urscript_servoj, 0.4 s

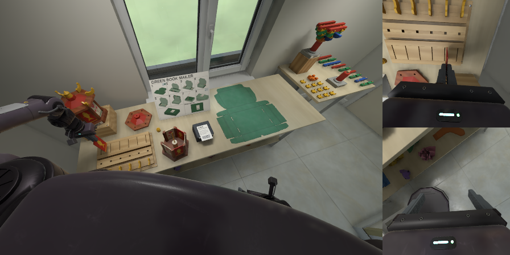R joints -60 5 10 132 -18 -52 18, 230 -259 140, 34 0 -94, 0 -100 0, 110. L joints 78 92 -111 81 -57 5 108, 306 611 181, 0 0 -100, -46 89 0, 2. Torso joints 834. Base. Camera 118 18 822, 51 11 -85, 22 -98 0
servoj([-1.0397, 0.0847, 0.1816, 2.3112, -0.3206, -0.9014, 0.3107]) # right
rq_move(0) # right
servoj([1.3568, 1.6085, -1.9387, 1.4103, -0.9926, 0.0891, 1.8819]) # left
rq_move(250) # left
set_torso([0.834])
set_base([0.000, 0.000, 0.0000])

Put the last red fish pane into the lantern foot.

servoj([-1.0399, 0.0849, 0.1802, 2.3117, -0.3185, -0.9022, 0.3095]) # right
servoj([1.3917, 1.6075, -1.8183, 1.7251, -1.1460, -0.0591, 2.0634]) # left
rq_move(255) # left
set_base([0.000, 0.000, 0.0003])
